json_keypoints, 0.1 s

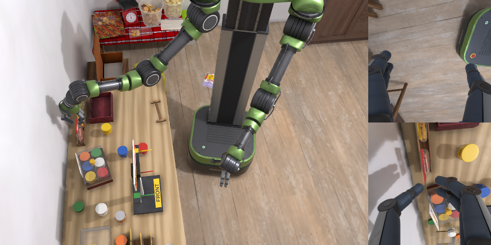R 503 -789 196, 0 0 -100, -28 96 0, 21, tips 0 -19 146, 12 18 147, -12 19 147. L 566 -19 -14, 0 0 -100, -100 0 0, 126, tips 0 75 145, 12 -74 147, -12 -74 147. Base. Camera 1348 -169 1561, -56 -5 -83, -13 99 3
{"right": {"points": [503.9, -788.9, 316.3, 509.0, -808.3, 196.2, 497.7, -769.4, 196.3], "thumb": [0.0, -19.3, 145.8], "index": [11.5, 18.0, 147.1], "middle": [-11.5, 18.7, 146.6]}, "left": {"points": [566.7, -19.1, 106.4, 493.4, -18.8, -13.5, 639.5, -18.9, -13.8], "thumb": [0.0, 75.2, 145.4], "index": [11.5, -74.1, 146.5], "middle": [-11.5, -74.1, 146.5]}, "base": [0.0, 0.0, 0.000]}

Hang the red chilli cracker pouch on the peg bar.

{"right": {"points": [507.9, -794.1, 303.8, 513.0, -813.6, 183.8, 501.7, -774.7, 183.8], "index": [11.5, 17.3, 147.0], "middle": [-11.5, 18.8, 146.5]}, "left": {"points": [566.8, -19.1, 106.3, 493.4, -18.9, -13.5, 639.4, -18.9, -14.0]}}
